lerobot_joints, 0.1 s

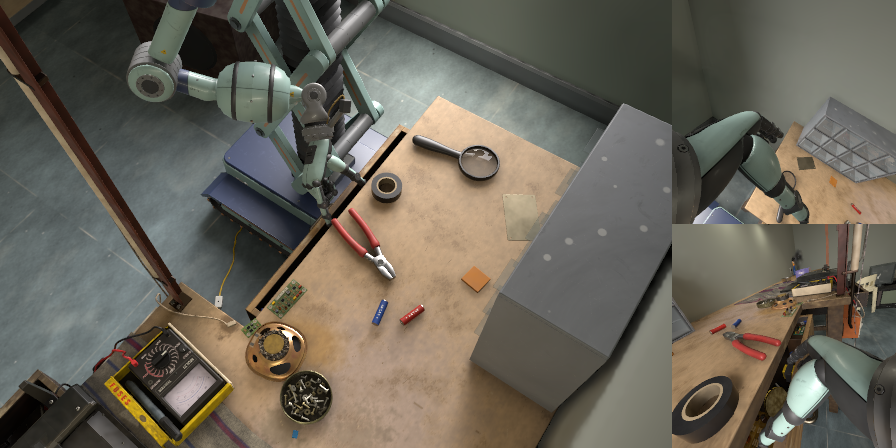R joints -28 30 -24 121 -45 -78 150, 344 -327 -27, 71 0 -71, 0 -100 1, 71, tips 15 -12 123, 15 105 124, 7 43 74, -10 40 66. L joints 93 30 -67 141 63 -104 164, 412 3 411, 29 -71 -64, -75 -58 31, 96, tips 15 12 123, 21 -106 124, 4 -106 125, -13 -107 122. Torso joints 463. Camera 781 -870 1127, -32 37 -87, 81 59 -4
{"right_j1.pos": -27.5, "right_j2.pos": 30.1, "right_j3.pos": -24.1, "right_j4.pos": 120.8, "right_j5.pos": -44.6, "right_j6.pos": -78.4, "right_j7.pos": 150.4, "right_grip.pos": 74, "right_thumb_x.pos": 15.0, "right_thumb_y.pos": -11.9, "right_thumb_z.pos": 122.9, "right_index_x.pos": 14.9, "right_index_y.pos": 105.5, "right_index_z.pos": 123.5, "right_middle_x.pos": 6.6, "right_middle_y.pos": 43.1, "right_middle_z.pos": 74.2, "right_ring_x.pos": -9.9, "right_ring_y.pos": 39.9, "right_ring_z.pos": 65.6, "left_j1.pos": 93.0, "left_j2.pos": 30.0, "left_j3.pos": -67.2, "left_j4.pos": 141.4, "left_j5.pos": 63.3, "left_j6.pos": -103.6, "left_j7.pos": 163.8, "left_grip.pos": 100, "left_thumb_x.pos": 15.0, "left_thumb_y.pos": 12.0, "left_thumb_z.pos": 123.1, "left_index_x.pos": 21.1, "left_index_y.pos": -105.6, "left_index_z.pos": 124.2, "left_middle_x.pos": 4.0, "left_middle_y.pos": -106.2, "left_middle_z.pos": 125.3, "left_ring_x.pos": -12.6, "left_ring_y.pos": -106.9, "left_ring_z.pos": 121.5, "t1.pos": 462.8}

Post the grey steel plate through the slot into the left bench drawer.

{"right_j1.pos": -27.5, "right_j2.pos": 30.1, "right_j3.pos": -24.1, "right_j4.pos": 120.8, "right_j5.pos": -44.6, "right_j6.pos": -78.4, "right_j7.pos": 150.4, "right_grip.pos": 74, "right_thumb_x.pos": 15.0, "right_thumb_y.pos": -12.1, "right_thumb_z.pos": 122.8, "right_index_x.pos": 15.0, "right_index_y.pos": 105.7, "right_index_z.pos": 123.3, "right_middle_x.pos": 6.6, "right_middle_y.pos": 43.1, "right_middle_z.pos": 74.3, "right_ring_x.pos": -9.9, "right_ring_y.pos": 39.9, "right_ring_z.pos": 65.8, "left_j1.pos": 93.0, "left_j2.pos": 30.0, "left_j3.pos": -67.2, "left_j4.pos": 141.5, "left_j5.pos": 63.3, "left_j6.pos": -103.6, "left_j7.pos": 163.7, "left_grip.pos": 100, "left_thumb_x.pos": 15.0, "left_thumb_y.pos": 12.0, "left_thumb_z.pos": 123.1, "left_index_x.pos": 21.1, "left_index_y.pos": -105.6, "left_index_z.pos": 124.2, "left_middle_x.pos": 4.0, "left_middle_y.pos": -106.2, "left_middle_z.pos": 125.3, "left_ring_x.pos": -12.6, "left_ring_y.pos": -106.9, "left_ring_z.pos": 121.5, "t1.pos": 462.8}
